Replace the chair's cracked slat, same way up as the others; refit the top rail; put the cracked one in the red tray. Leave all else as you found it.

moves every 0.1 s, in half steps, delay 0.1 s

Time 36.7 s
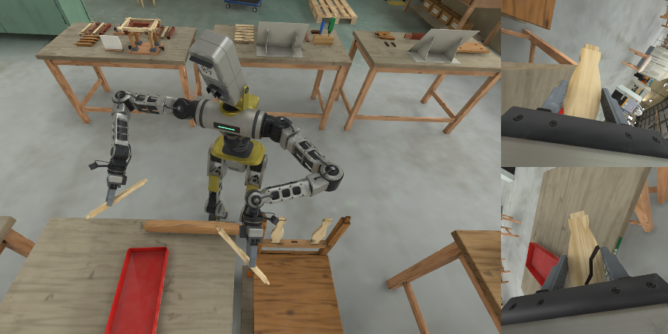C550 R364724379482568429445553564057e356673487 L517709324501564423519424437057e583671394

L498500499 B498500561
B498500556
B499499551
B499499546
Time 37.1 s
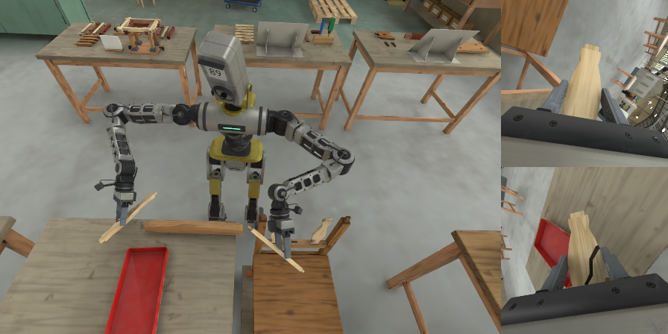C550 R383724359494568426434553554057e356673464 L543709333515564425530424442057e596671413

R498500501 L498500499 B499500540
B499501533
B499500527
B500500520
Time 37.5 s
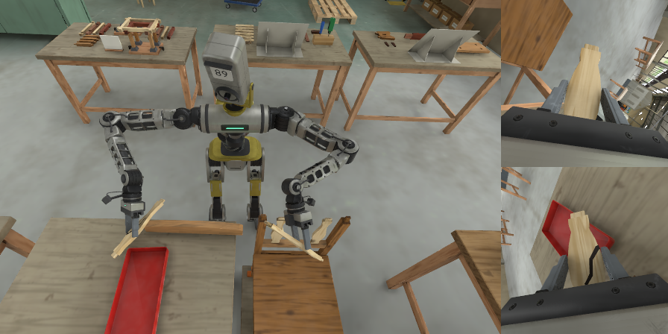C550 R396724350502568426429553546057e359673451 L558709340523564427536424445057e602671425

R498500501 L498498499 B500500514
L499500498 B500500507
hold
hold
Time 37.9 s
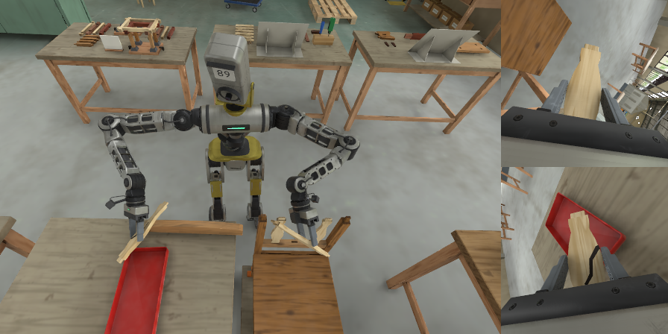C550 R400724347504568426428553544057e359673448 L562709341525564427537424446057e603671428

hold
hold
L505488526502496501500
L512474555506492502500
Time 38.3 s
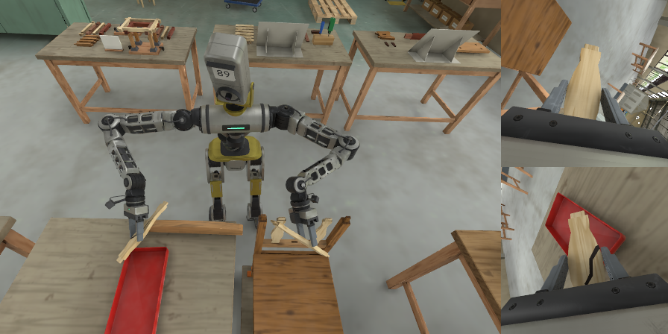C550 R399724347504568426428553544057e359673448 L562709343526565428538425446057e604671428

L520462580508488502500
L524460594509484505500
L530464604512480508500
L533474608516476511500
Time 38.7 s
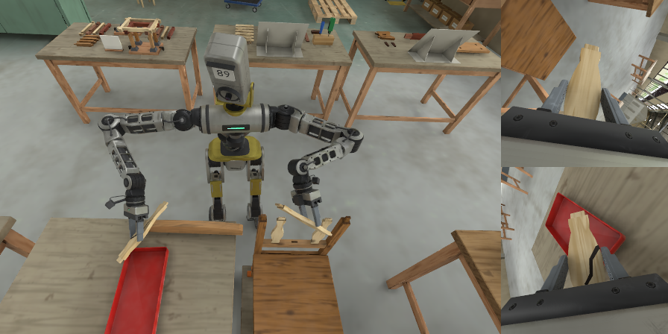C550 R399724347504568426428553544057e359673448 L567701363531570436547430446057e610667439

L538496610518472517500e527488568
L539522606518466526500
L537556591516464533500
L530584572512464539500
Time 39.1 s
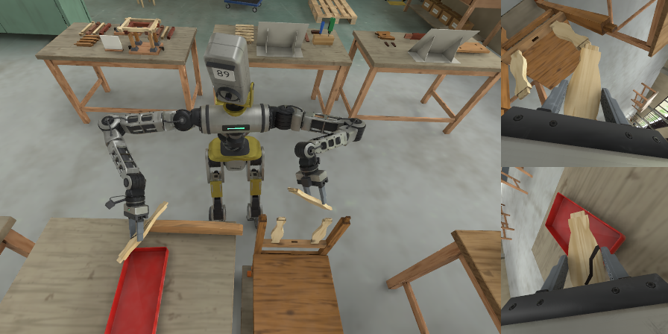C550 R400724347504568426428553544057e359673448 L575705385530583452570447452057e616668455

L519602553507468541500
L508608539500472539500
L498610531492476537500
L491610525489478534500
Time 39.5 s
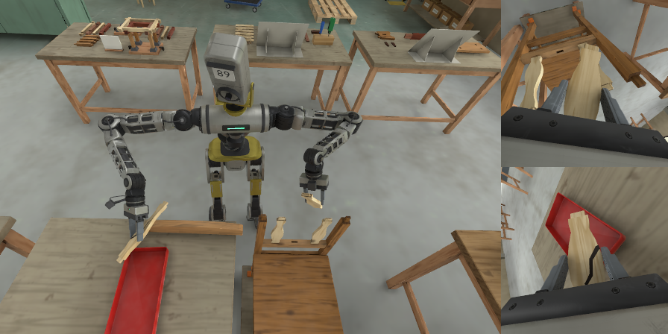C550 R400724347504568426428553544057e359673448 L578729394514590458591472470057e618672471

L485602519483480531500
L482592514478482527500
L480574511477486523500
L481556507478488519500
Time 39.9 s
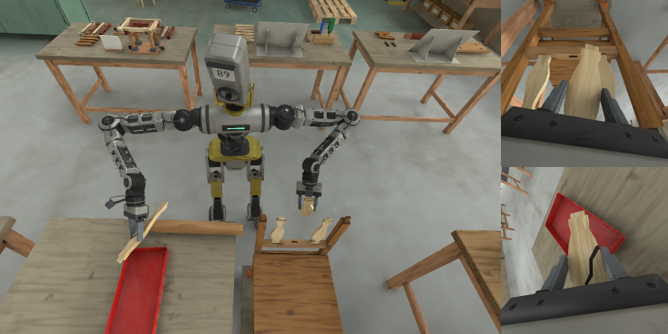C550 R400724347504568426428553544057e359673448 L574749398502584446598489486057e618674476

L483542502477488515500
L486532498478488513500
L491522494480488511500
L495514488481490509500
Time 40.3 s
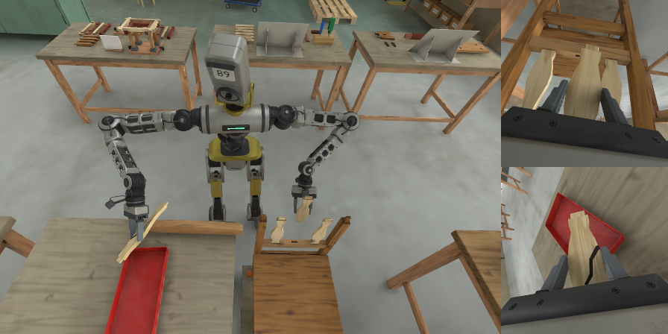C550 R400724347504568426428553544057e359673448 L571757397499575434600498496057e618676474

L496506491488494505500
hold
hold
hold
hold
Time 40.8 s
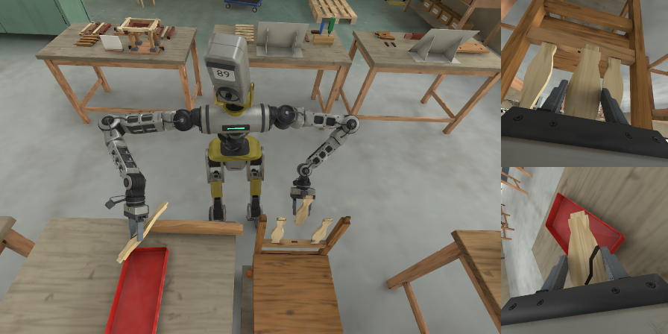C550 R400724347504568426428553544057e359673448 L571757396499571430600500499057e618678472

L486508490500498500500
L474518481e497520451
L483522464500498500500
L495522449500498500500
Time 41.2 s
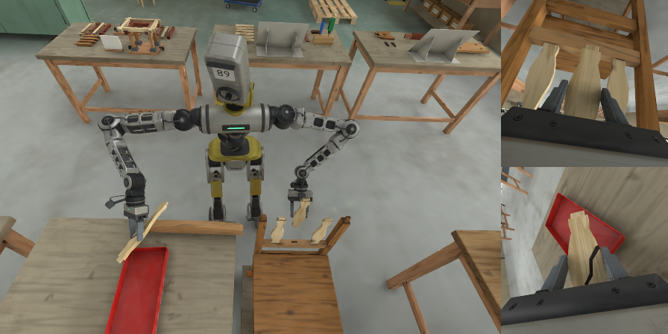C550 R399724347504568426428553544057e359672448 L567761392500571430600500500057e617681464

L501524444500498500500
L501522444
L501516451
L502510461
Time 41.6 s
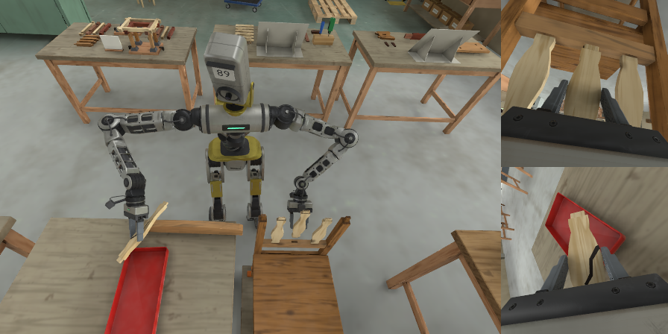C550 R400724347504568426428553544057e359673448 L567765380501571430600500501057e614686455

L501506480
hold
hold
hold
L498506501
